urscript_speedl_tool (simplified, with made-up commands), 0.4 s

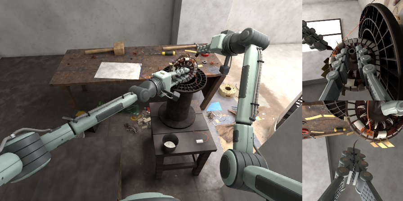R 208 337 620, -29 55 78, -93 -35 -10, 0. L 140 413 564, 74 14 66, -1 98 -20, 15. Camera 1091, 0 71 70, 100 0 0

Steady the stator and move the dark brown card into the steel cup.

right: speedl(in_tool([-0.012, 0.007, -0.024, -0.01, -0.01, -0.01]), a=5)
right: rq_move(255)
left: speedl(in_tool([0.000, 0.000, 0.000, 0.00, 0.00, 0.00]), a=5)
left: rq_move(255)
